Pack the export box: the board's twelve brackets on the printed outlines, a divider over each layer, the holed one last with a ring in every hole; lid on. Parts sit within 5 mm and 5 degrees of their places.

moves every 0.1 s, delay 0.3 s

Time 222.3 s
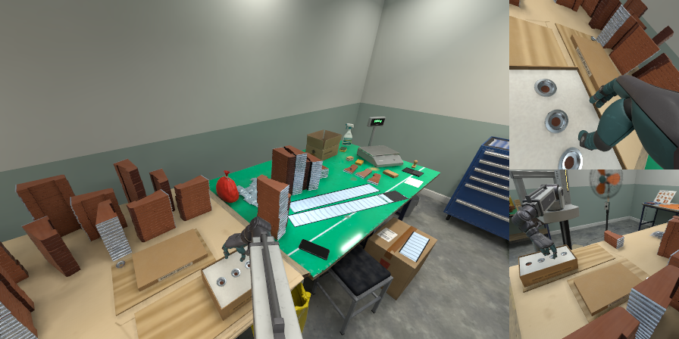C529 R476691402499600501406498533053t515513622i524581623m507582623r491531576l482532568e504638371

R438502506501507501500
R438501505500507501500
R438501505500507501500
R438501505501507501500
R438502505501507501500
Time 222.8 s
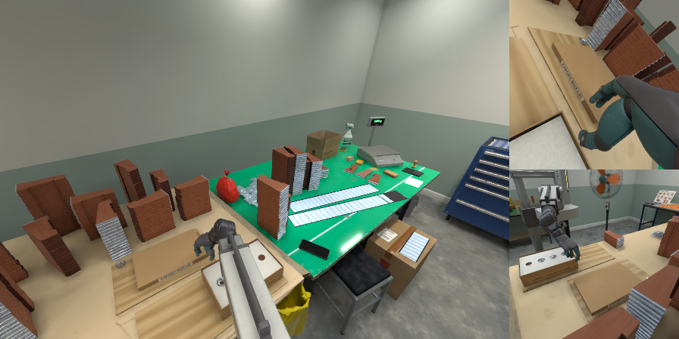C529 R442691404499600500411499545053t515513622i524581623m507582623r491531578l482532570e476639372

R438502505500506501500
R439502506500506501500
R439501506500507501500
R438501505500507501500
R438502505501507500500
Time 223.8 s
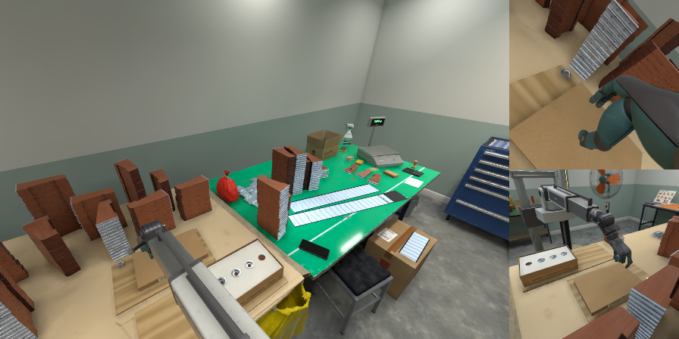C529 R375692409499600501425498567053t515513622i524581623m507582623r491531578l482532570e413641375

R444511505500506501500
R461529504500505500500
R480544503
R493543502
R499532501
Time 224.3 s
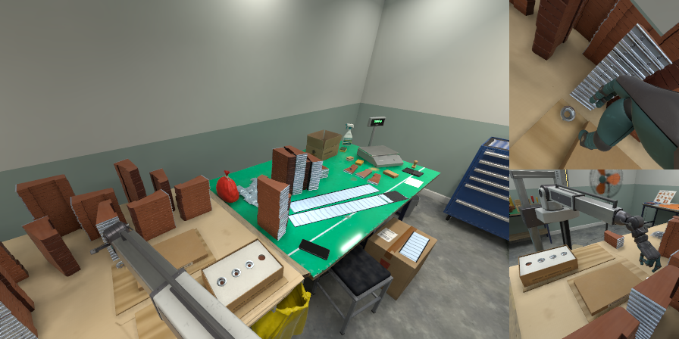C529 R343696411498600501434498575053t515513622i524581623m507582623r491531578l482532570e384646376

R501518501
hold
Rm499501500
hold
hold
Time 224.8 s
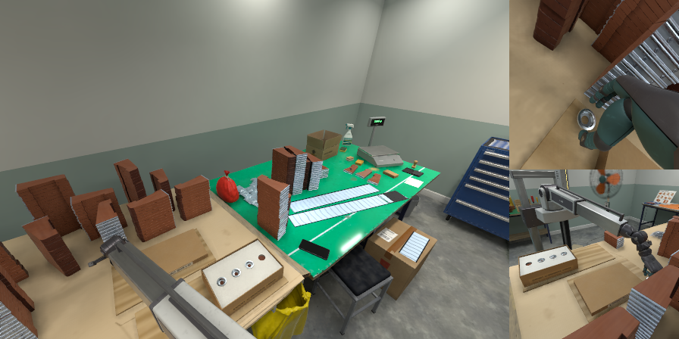C529 R340712411498600502435498576053t515513622i524581623m507581623r491531578l482532570e382659377

Rm500501500
hold
R502499501
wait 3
R500506501t500503500i500499500m500497500
R500512501t500505500i500498500m500495500
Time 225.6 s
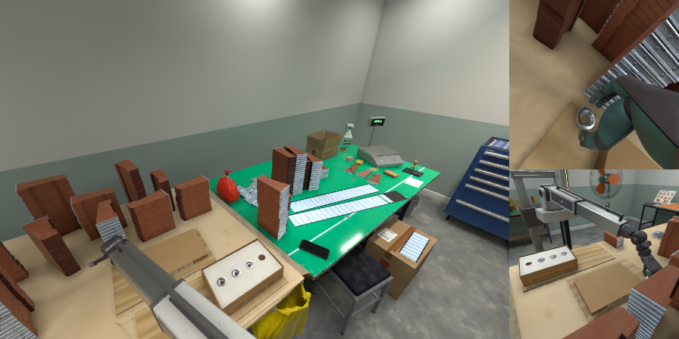C529 R341712411498600502435498576053t515513622i524581623m506582623r491531578l482532570e382659377

R500509501
Ri500498500m500495500
Ri500498500m500495500
Ri500498500m500495500
Rt500502500i500496500m500495500
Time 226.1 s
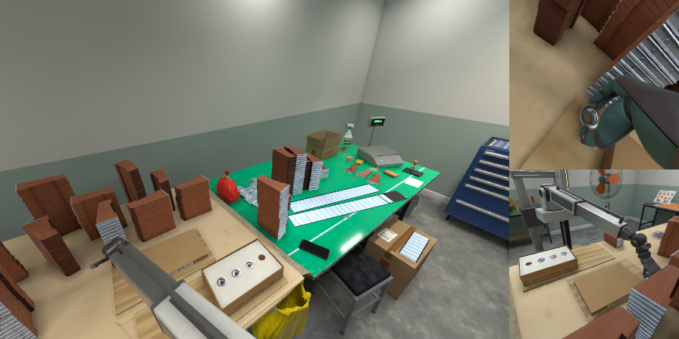C529 R340716411498600501435498576046t515518622i524579623m506577623r491531578l482532570e382662377

Rt500502500i500493500m500495500
Rt500504500i500492500m500495500
Rt500500499i500492500m500501500
Rt500501500i500496500m500499500
Rt500507499m500496499r500500499
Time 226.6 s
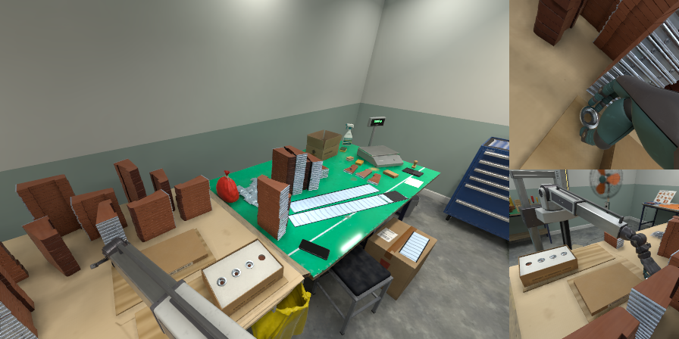C529 R340716411498600501435498576038t515519622i524573623m506571623r491531578l482532570e382662377

Rt501513498i499495499m500494498r500499496l501500497
R500498501t501512498l502499496
R500495501m500496499r500499496
R501490500r500499496l502500496
R501479500r500499496l501499496
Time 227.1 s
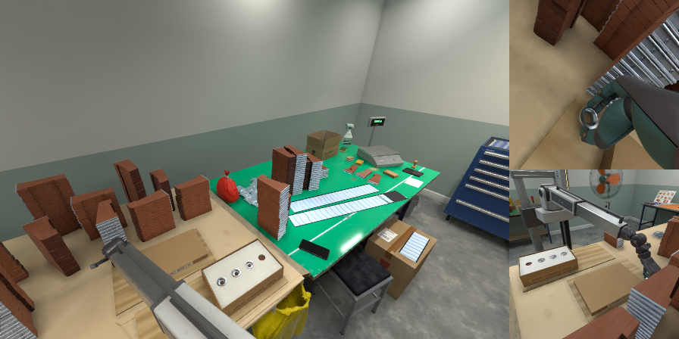C529 R340715411498600501435498576036t515519622i524570623m506569623r491531575l482531567e382662377

R501466501i499494499r500499496l501499496
R505455501m500495499r500499496l501499496
R514451501t502511498r500499496
R532464500r500499496
R548481500t502513497i499493499m500494498r500499496l500501499
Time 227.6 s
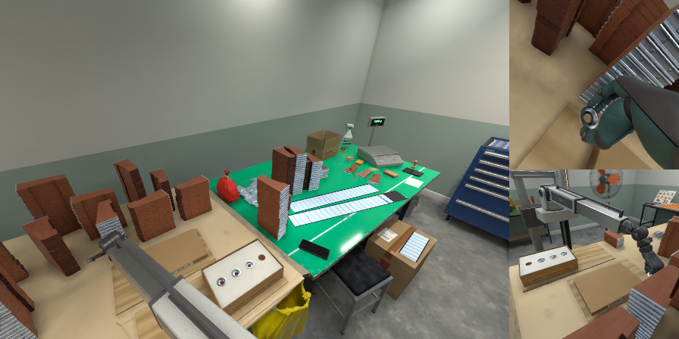C529 R341704411498600502435498576036t515519622i524570623m506569623r492529571l484530562e382654377

R556493500500499500500t501514497r500500496l500501499
R559499500l500501499
R559502500499499500500r500500497
R559502500r500500497
R558501500500499499500
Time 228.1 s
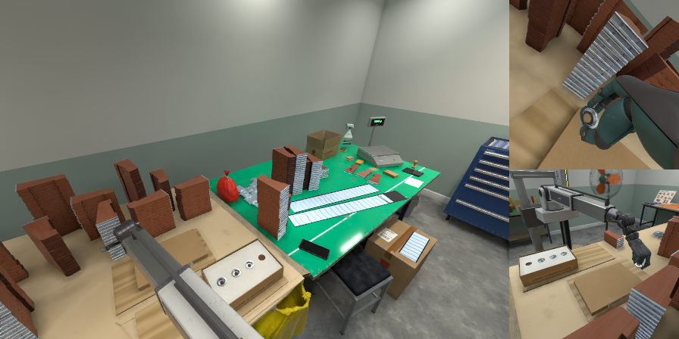C529 R366691411498600502434497575035t516520622i524570623m506569623r492528566l483531557e407640375

R558501500
R559501500
R559501500499499500500
R558501500
R558502500500499499500
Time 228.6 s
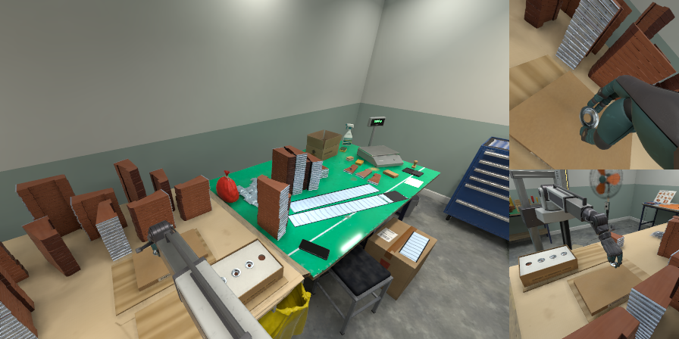C529 R395692411498600502433497574035t516520622i524570623m506569623r492528565l483531557e431640373

R558502500
R558501500
R558501500500499499500
R558501500
R558501500499499499500
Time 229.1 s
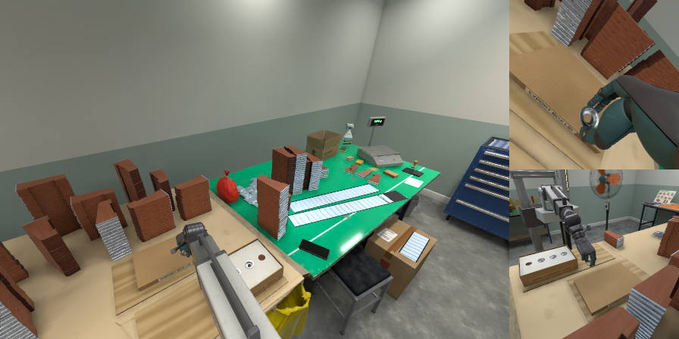C529 R431692410497600502432497573035t516520622i524570623m506569623r492528565l483531557e466640370

R557502500
R558502500500499499500
R558502500
R558502500
R557501500499499500500
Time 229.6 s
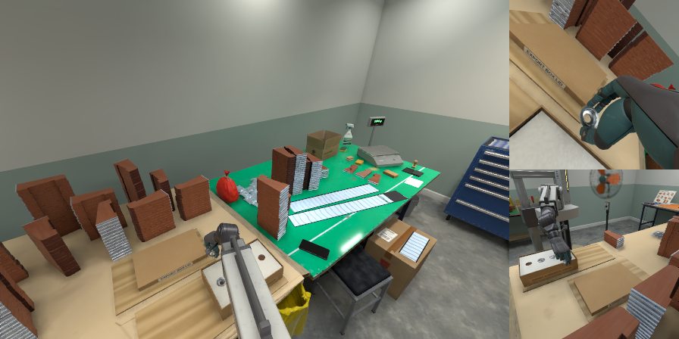C529 R463693410498600502430497572035t516520622i524570623m506569623r492528565l483531557e493640368

R557501500
R557502501500499499500
R556502501
R551502500
R540503500
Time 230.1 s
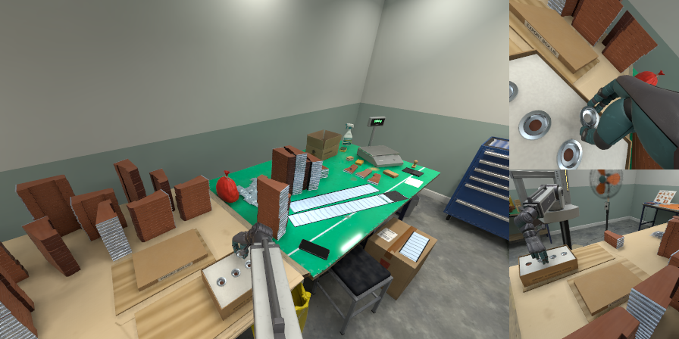C529 R492694410497600502429497571035t516520622i524570623m506569623r492528565l483531557e514641367

R526505501499499499500
R512504501t500513497r500501498
hold
hold
R499500501
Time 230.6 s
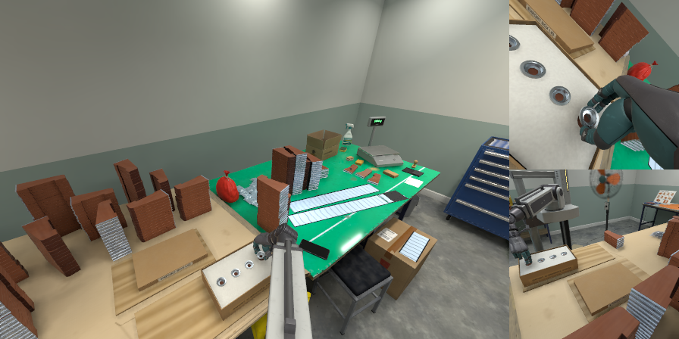C529 R514695410497600502428497570035t515520622i524570623m506569623r492528564l483531557e534642368

hold
hold
hold
R498501501
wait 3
R498503502
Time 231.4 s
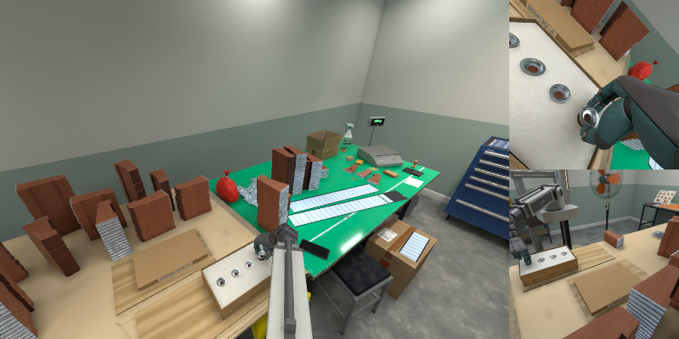C529 R514696410498600502428497570035t515520622i524570623m506569623r492529564l483531557e533642368

R498506503
R499506502
R499504501
R499502501
hold
hold
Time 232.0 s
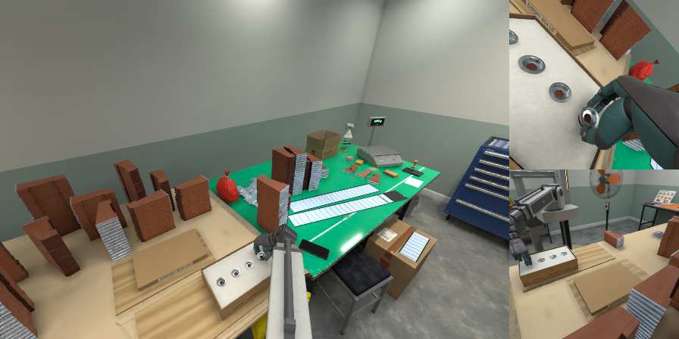C529 R514698410498600502428497570035t515520622i524570623m506569623r492529564l483531557e533644369

R499500500500501500500t501510498i499494499m500495498
R499500500500502500500t500503500i500498500m500498500r500500499l501500500
Rt500499500i500501500m500501500r500500501l501500500
Rr499500500l500500501
R499500501i500501500m500501500r500500499l500500501
R499499501t500499500i500501500m500501500r500500499
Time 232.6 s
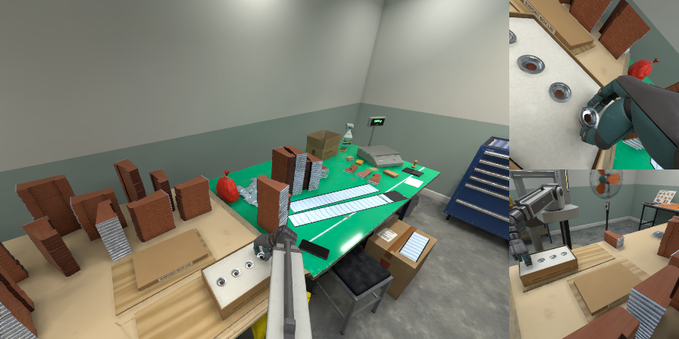C529 R514698410498600502430497571037t515518622i524571623m506570623r493529564l483531556e533644368

R499495501500499500500t500497500i500503500m500503500
R499491501t500494500i500508500m500508500r500500503l500500503
R499485500500499499500t500496500r499501507l500500505
R499482500t500499500r499501505l500501509
R499487501t500502500i499501500r499500503l500501506
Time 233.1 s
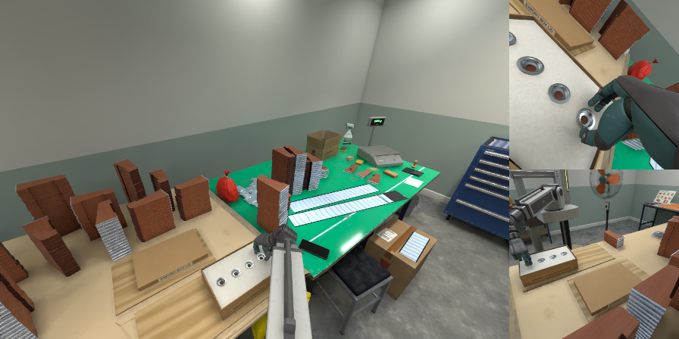C529 R513697411498600502429497570043t515516622i524574623m506573623r493529565l483531557e533644368

Rt500503500r500501503
Rr500501503l500500502
Rr500501503l500501502
Rl500500503
Rt500497501i500503500m500502500r500500503
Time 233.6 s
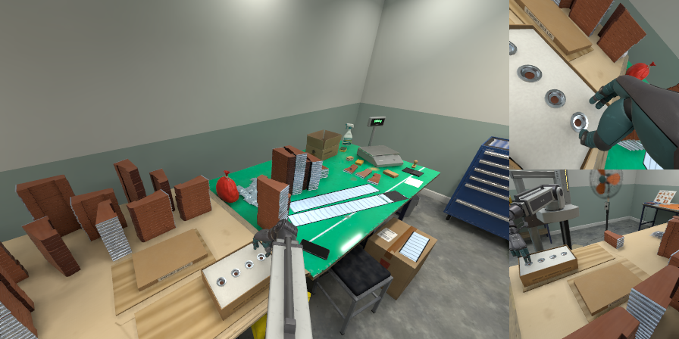C529 R513691410499600502429498570049t515515622i523580623m506579623r492530573l482531565e533638368

Rt500490501i500511499m500508500r499502514l500501506
Rt500481501i499519497m499517501r496524538l496512526
Rt500479499i498519496m498521500r496550543l491538536
Rt501484499i498513497m498517499r497562527l488559525
Rr499551506l494552506
Rt500497499r500525498l499528496
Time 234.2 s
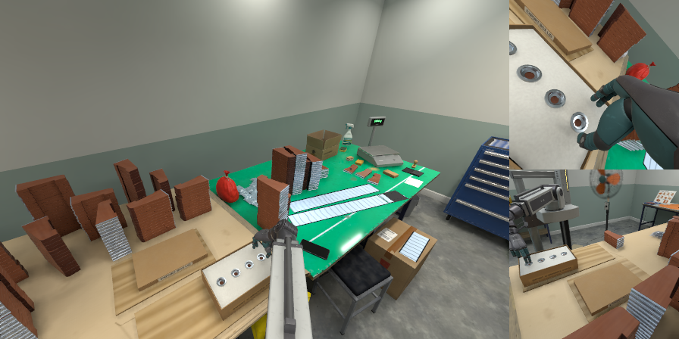C529 R513691410499600502429498570069t514506624i523591622m506588624r490535594l482534578e533638368

Rr500511497l501512495
R497500501t500502500i500498501m500499500r500502499l500506497
R485500503t500503501m500499500r500501499
R470501505499501499500t500509501i500496501m500498500
R456501508498502499500t500500499i500499500m500501500
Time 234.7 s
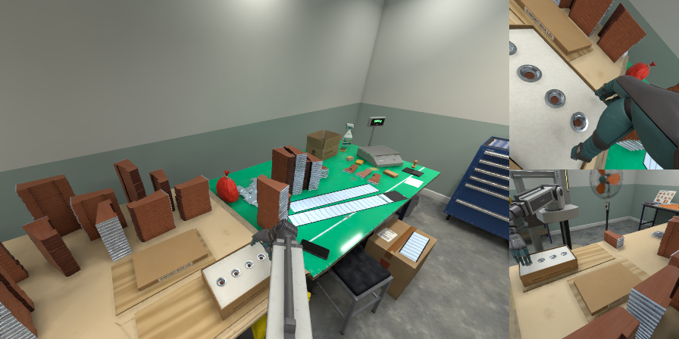C529 R513691410499600502429498570093t515490622i521603619m504605623r487602620l472596601e533638368

R448501509498502499500t500503500i500498500m500499500
R444501509498502499500t500497499i500502500l500501500
R443501510499502499500i500501500
R443501510499502499500
R443501510498502499500l501499500
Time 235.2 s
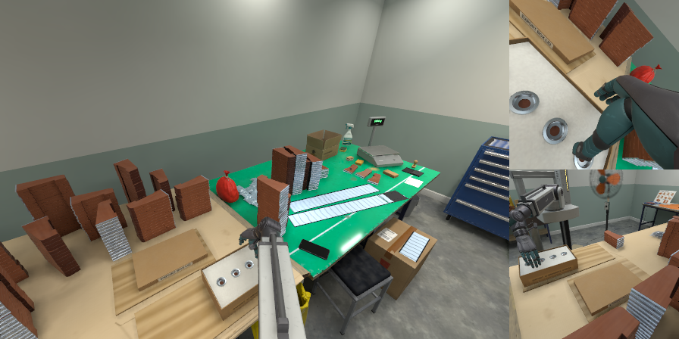C529 R493691414501600499430501572092t515495622i521599620m504603623r487603619l471600599e512638373

R443502510498502499500t500499500i500501500
R443502510499502499500
R443501510499502499500l500498501
R443501510498502499500l500499501
R444502510498502499500l500499501
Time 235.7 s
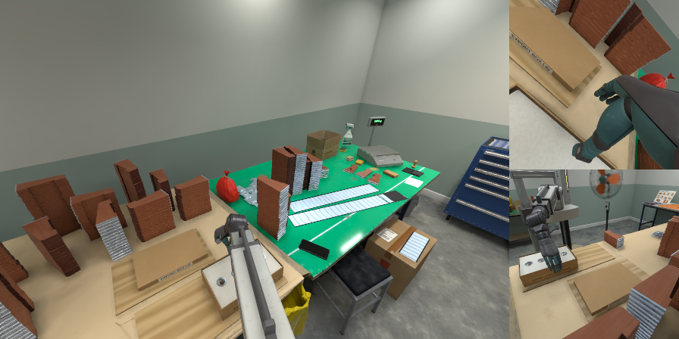C529 R462692419503600495434506574093t515493622i521601620m504603623r487603619l472600599e485638380

R444502510498502499500
R444501510499502499500l500501499
R443501510499502499500l500502499
R444501510498502499500l500501500
R444501510498502499500l500501500
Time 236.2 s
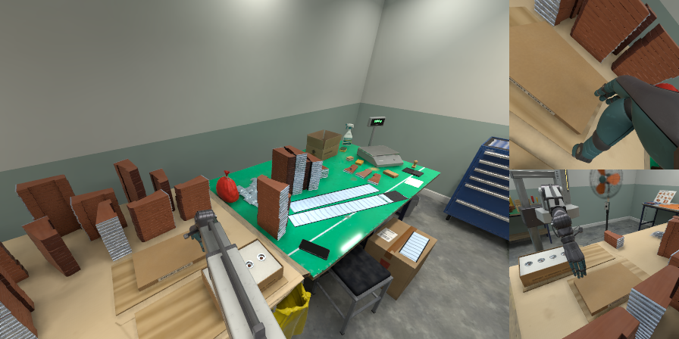C529 R434692423506599492437510577093t515493622i521602620m504603623r487603619l472598600e462638386

R444502510499502500500
R444502510499502500500
R446501509498502499500
R450501509
R460501508499501499500
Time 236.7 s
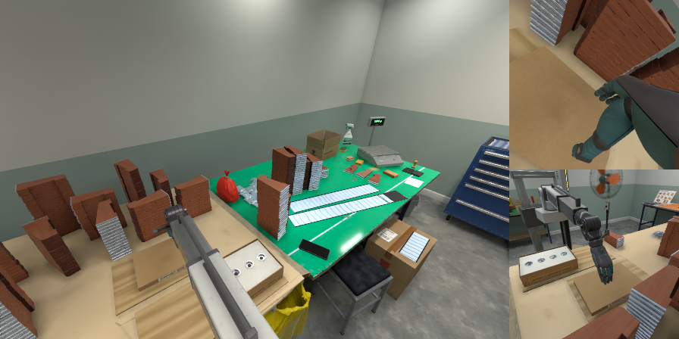C529 R403693428508599488440514579093t515493622i521602620m504603623r487603619l472600599e433638394

R471501505
R486500503
R496499501
hold
R501500500
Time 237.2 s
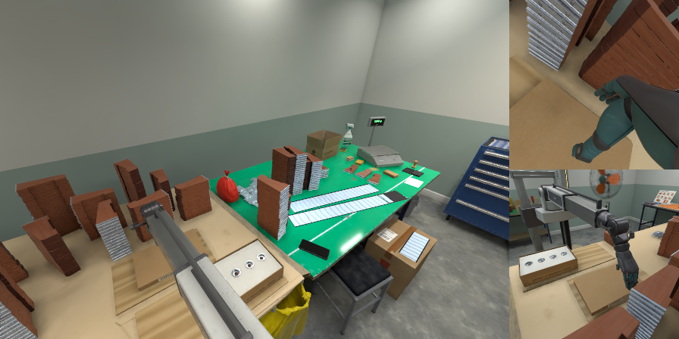C529 R378694432510598485442518580093t515493622i521602620m504603623r487603619l472600599e409638400

hold
hold
R501500500
R502500500
hold
hold
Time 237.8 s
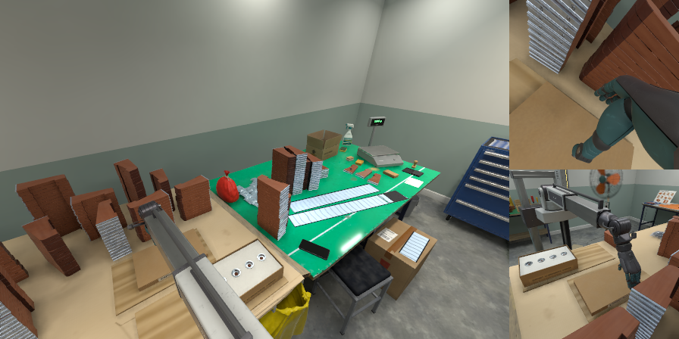C529 R377693432510598485442518580093t515493622i521602620m504603623r487603619l472600599e408638400

hold
B498497500
B494488500
B491479500
B490478500
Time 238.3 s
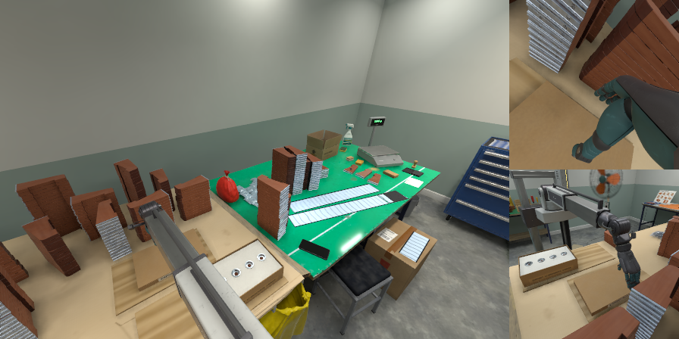C529 R378694432510598485442518580093t515493622i521602620m504603623r487603619l472600599e409638400

B493486500
hold
hold
hold
hold
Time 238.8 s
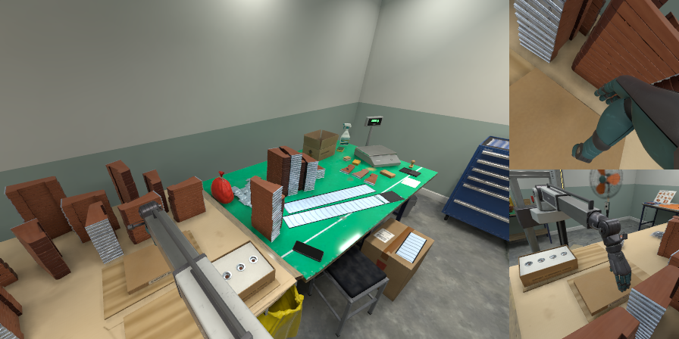C529 R373699431509598485443518580093t515493622i521602620m504603623r487603619l472600599e402644399

hold
hold
hold
R500514501
R499527501
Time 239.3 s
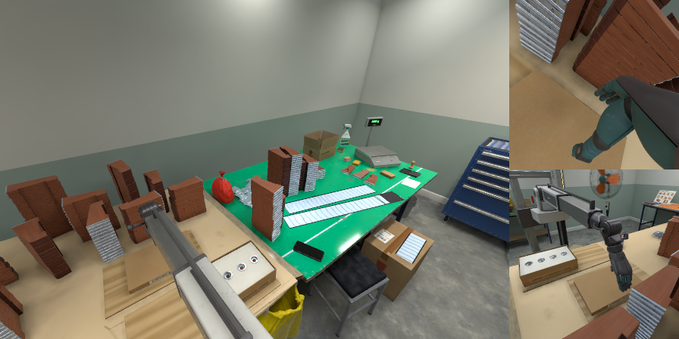C528 R370696435510598485444518581093t515493622i521602620m504603623r487603619l472600599e400641403

R499530501
R500525501
R500515501
hold
hold
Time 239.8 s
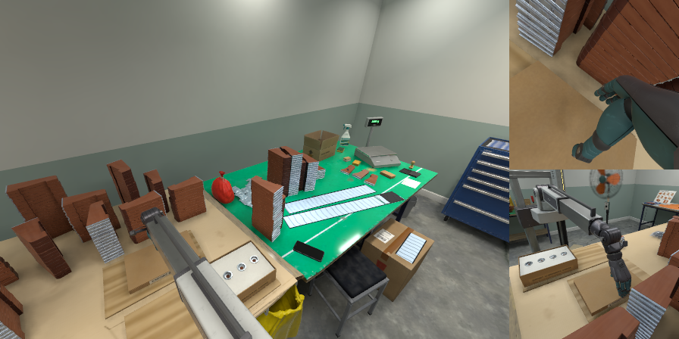C528 R370706435510598485444518581093t515492622i521602620m504603623r487603619l472600599e400649403

hold
hold
R501509499t500502500i500499500m500498500r500498500l500499501
R501517499499500500500t500506500i500495501m500495500r500494500l500496502
R501515500t500509500i500493502m500492500r500491500l500494503
R501509499t500505500i500493502m500490500r500495500l500493503
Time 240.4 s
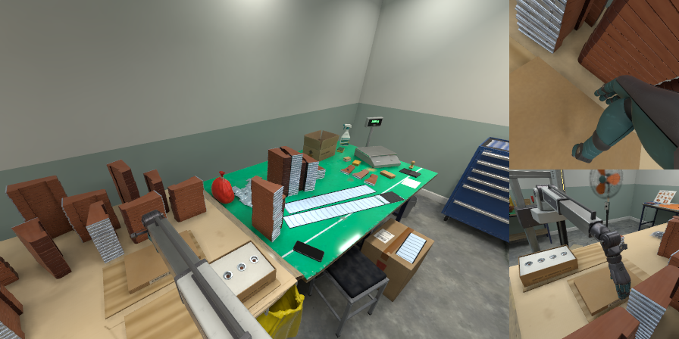C528 R370709436510598485444518581093t515493622i521602620m504603623r487603619l472600599e400652404

R506504492500500499500t500505500i500493502m500495500r500495500l500497501
R511501485499500499500t500504500i500499500m500496500r500496500
R515500479t500502500i500502499m500499500r500495500l500500501
R518500476499500499500t500505501i499500500m500499500l500497502
R519500475498500499500t500508501i500497501m500498500
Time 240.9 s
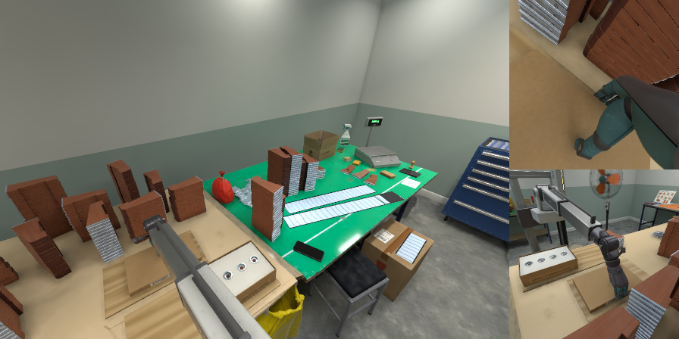C528 R372715432511598484444519581077t515502622i521593622m504593623r487593619l472593602e402657401

R518500476498500499500t500509500i500495501m500496500r500501500l500499500
R515500479t500508500r500498500l501498501
R512500483499500499500i500496501m500496500l501497501
R507500491t500505500m500496500l500496501
R503501498t500503500l500497501
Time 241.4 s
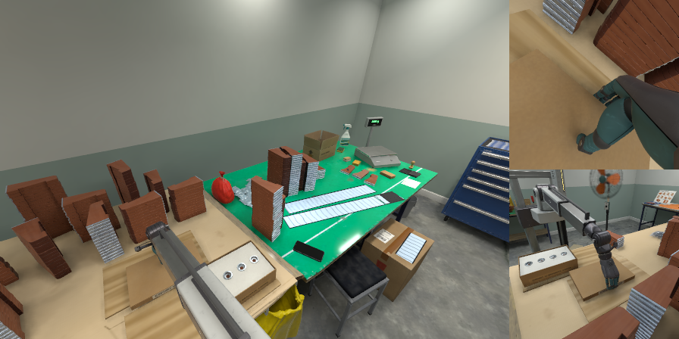C528 R381715420512598482444522580068t515508622i521592622m504591623r487591619l472591604e409656391

Rt500500499m500497500r500499500l500498501
Rt500499500i500499500
R502500502t500498500m500498500
R508500510t500499500m500497500l500498500
R517500520
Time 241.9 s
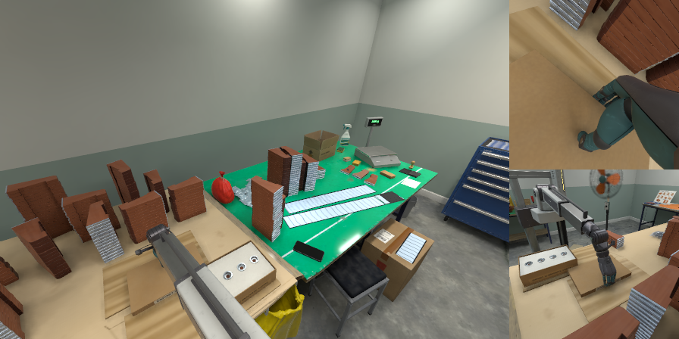C528 R383715416512597481444523580063t515511622i521589623m504588623r487589619l472586605e412656387

R528500526t500495500i500502500m500504500r500503500l500506498
R537500528
R539500527
R536500524
R529500519
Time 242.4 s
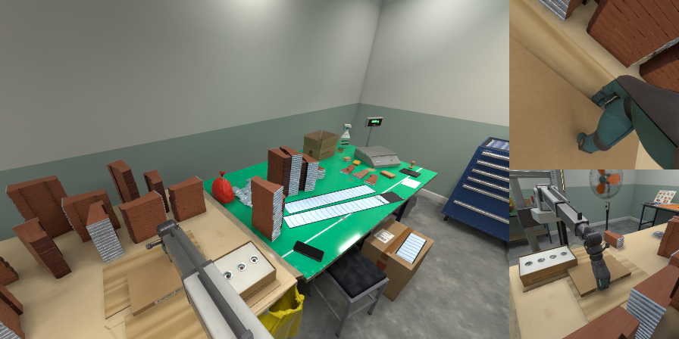C528 R393715425512597481444523580067t515507622i521590623m504588623r487590619l472588605e418656393

R520500512
R511500501
R505500492
R502500492
hold
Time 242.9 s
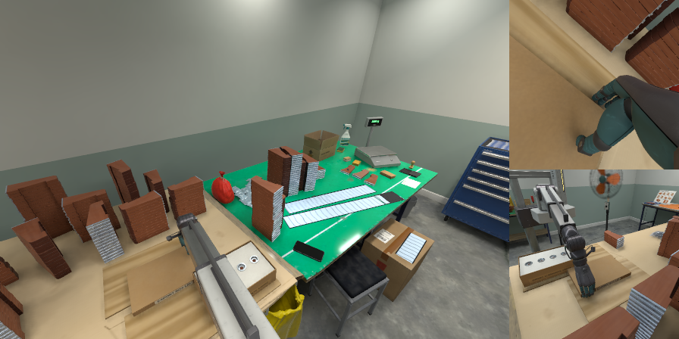C528 R409715434512597481444522580071t515505622i521591623m504591623r487591619l472591604e434656402

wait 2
R501500499i500498501m500498500
R502500497
R502497497
R502493499i500497501
R501489499500501500500m500496500
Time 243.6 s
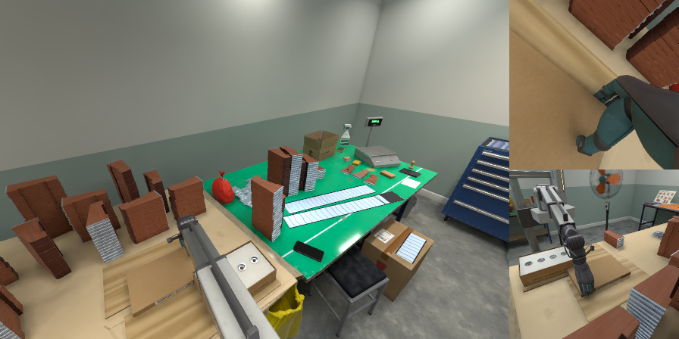C528 R410715432512597481444522580072t515505622i521592622m504592623r487591619l472591604e434656400

R501485499501501501500i499496501r500499500
R502480498
R503476497501500501500i499495501m499495500r500498500
R504473495502500501500
R506470493502500501500
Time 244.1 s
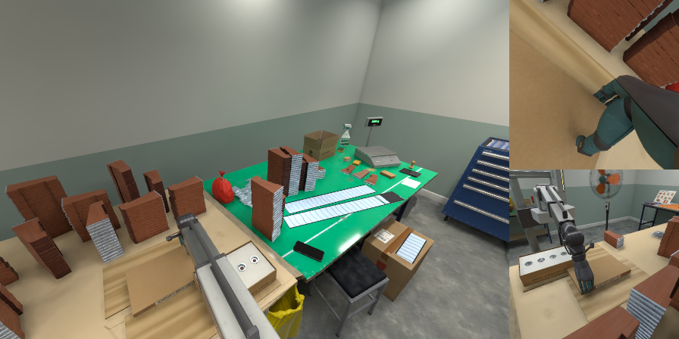C528 R410709431511598482445521581073t515505622i521592622m504592623r487592619l472591604e436650398

R508467490502500501500i500495501m500494500
R510466486502500502500
R513465482502500502500i500495501
R516466479502500501500r500501500
R518469476502500501500r500501500
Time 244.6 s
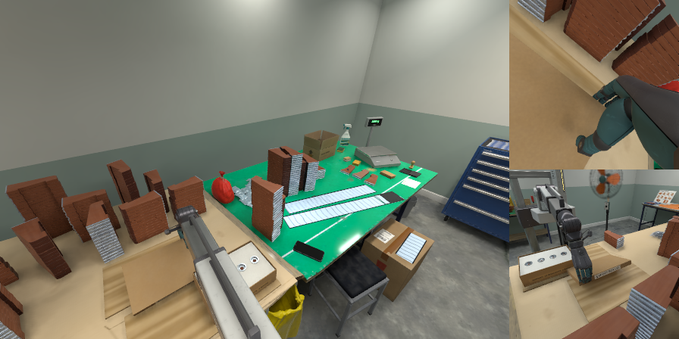C528 R412693428509599487444516581072t515505622i521591622m504592623r487591619l472591604e440636391

R519471474501500501500
R521474472499500500500m500494500
R523478470497500498500
R524482468
R524486466497501498500m501496500
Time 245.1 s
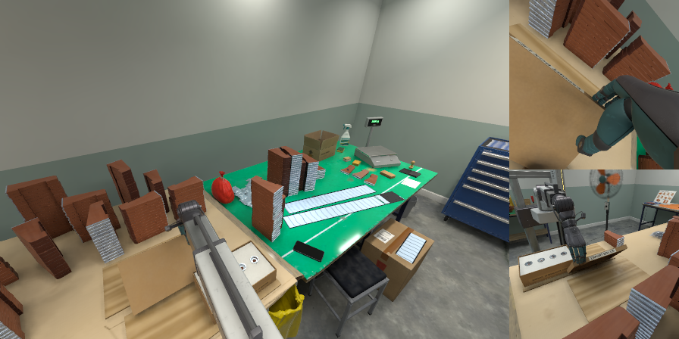C528 R420676417505600492443510582070t515505622i521590623m504590623r487591619l472591604e448625379

R524491467496501497500
R522495471496500497500i501500500
R517498476496500498500i501501500m500498500
R513500482496500498500i500503500m500500501
R509500488496500497500i500503500m500502501
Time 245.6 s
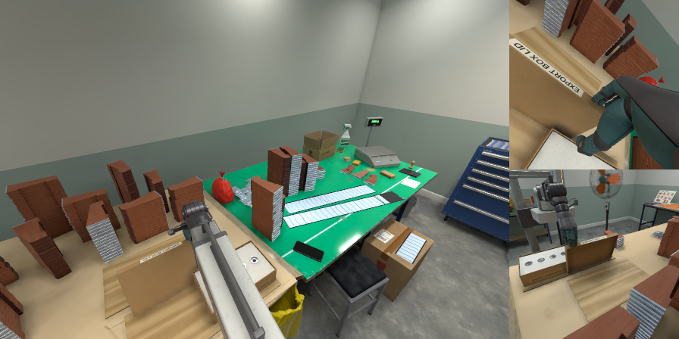C528 R432666400507599489444513582068t515505622i521587623m504588622r487591619l472591604e459616363

R505500493496500497500m500504501
R502498497m500502500
R498495498
R486494491498500499500
R473496483498500498500m500501500
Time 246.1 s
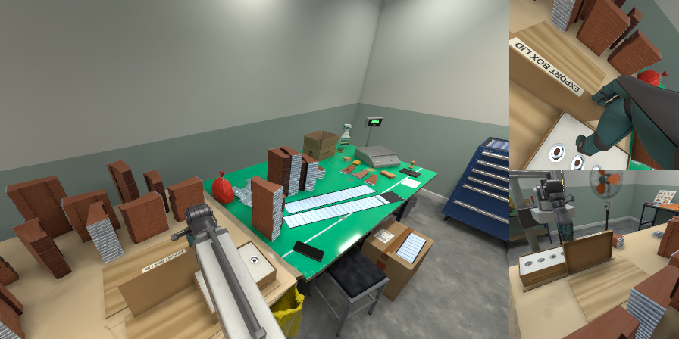C528 R438664390510598485445519581070t515505622i521590623m504590623r487591619l472591604e463614356

R468498479499500499500
R468499478501500501500
R468499478
R468500481500499501500
R473502495499493502500
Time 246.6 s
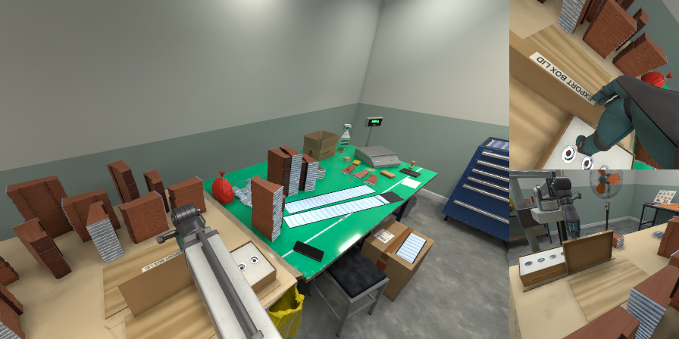C528 R429662383513598482445522581071t515505622i521590623m504590623r487591619l472591604e455612352

R478504510497488502500
R480507518495486502500
R482510518494487501500
R489508512496492500500
hold
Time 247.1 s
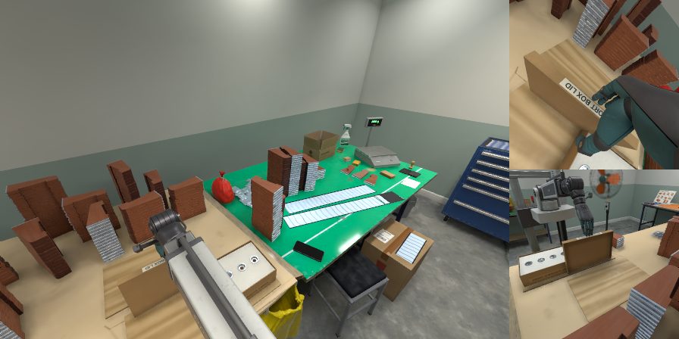C528 R414663378512598483437521575071t515505622i521590623m504591623r487591619l472591604e444612350

hold
hold
R503513498t500502500i500498500m500498500r500498500l500501500
R505525495t500505500i500495500m500495500r500494500l500498501
R505528495i500494500
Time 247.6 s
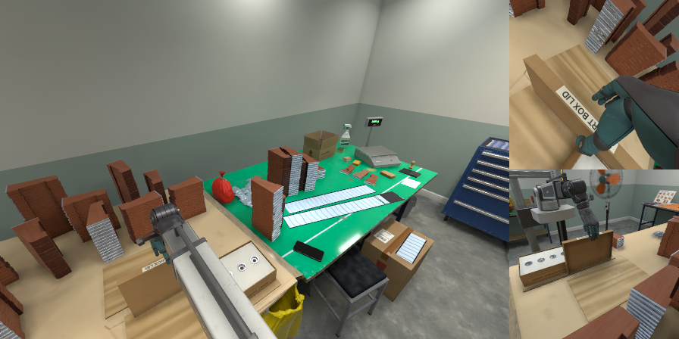C528 R409665382514597479428525565071t515505622i521590623m504591623r487591619l472591604e440614358

R503525496i500493500m500495500r500494500l500496501
R502520497t500502500i500493500m500495500r500495500l500496501
R501515498t500502500i500493500m500495500r500495500
R501511499t500502500i500494500m500495500r500495500l500501500
R501507500t500503500i500495500m500495500r500495500l500501500
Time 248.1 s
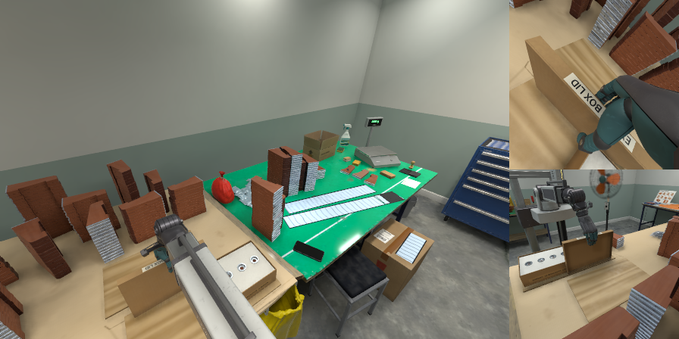C528 R410678380514597479428525565059t515510622i521582623m504585623r487584619l472587605e442625356

Rt500504500i500495500m500495500r500495500l500500501
Rt500504500i500496500m500495500r500495500l500497501
Rt500504500i500497500m500495500r500495500l500496501
R500500501500499500500t500504500i500496500m500495500r500495500l500495501
Rt500504500m500495500r500495500
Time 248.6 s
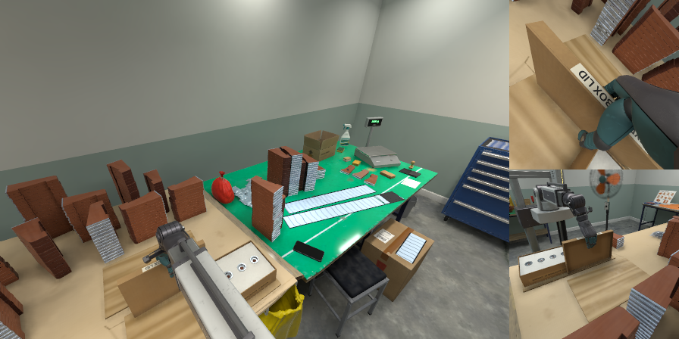C528 R411682379514597479428525565047t515513622i521573623m504577623r487577619l472587605e442627355

R500500501500500500500t500504500i500496500m500495500r500495500
Rt500505500i500496500m500495500r500495500
Rt500505500i500496500m500495500r500495500l500496501
Rt500506500i500496500m500495500r500495500l500493501
Rt499506500i500496500m500495500r500495500l500490501
